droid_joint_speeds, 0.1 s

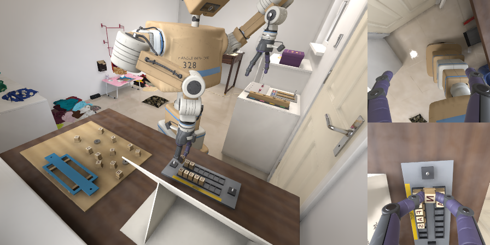R joints 98 32 -113 93 -70 4 36, 412 -273 813, -1 -1 -100, -41 91 0, 11, tips 0 -12 145, 0 15 146. L joints 149 27 -111 117 -72 47 -91, 309 201 1090, 0 0 -100, 0 -100 0, 126, tips 0 75 146, 0 -74 147. Torso joints 458. Base. Camera 802 -574 1292, -68 50 -54, 54 84 10

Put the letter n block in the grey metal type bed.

[-0.08, -0.59, 0.00, -0.78, 0.01, 0.24, -0.34, 1.00, 0.000, 0.000, 0.000, 0.000, 0.000, 0.000, 0.01, 0.00, 0.00, 0.00, 0.00, 0.01, 0.00, 0.00, 0.000, 0.000, 0.000, 0.000, 0.000, 0.000, -0.002, 0.000, 0.000, 0.00]
